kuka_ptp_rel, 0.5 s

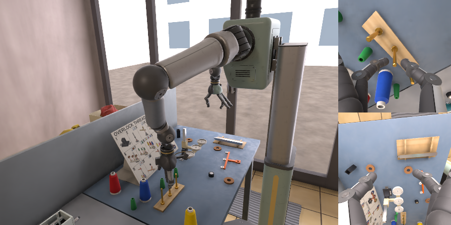R joints 91 69 -116 136 -72 -17 -26, 324 -302 247, 0 0 -100, -100 0 0, 69, tips 0 -44 145, 23 103 129, 0 43 147, -23 100 132. L joints 63 70 -117 116 -43 -29 81, 291 352 84, 0 1 -100, -71 70 0, 22, tips 0 21 145, 23 -101 130, 0 -19 147, -23 -102 129. Torso joints 926. Base. Camera -169 1039 701, 51 -80 -33, -85 -52 -5

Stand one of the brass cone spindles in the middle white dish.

R: PTP_REL {A1 0.00, A2 -0.05, A3 0.01, A4 -0.05, A5 -0.01, A6 0.04, A7 0.01}
L: PTP_REL {A1 0.02, A2 -0.02, A3 0.00, A4 -0.05, A5 -0.02, A6 0.05, A7 0.00}
L: GRIP(8.6)
L: SET_thumb({thumb_x 0.0, thumb_y -6.8, thumb_z 0.5})
L: SET_middle({middle_x 0.0, middle_y 7.8, middle_z 0.0})
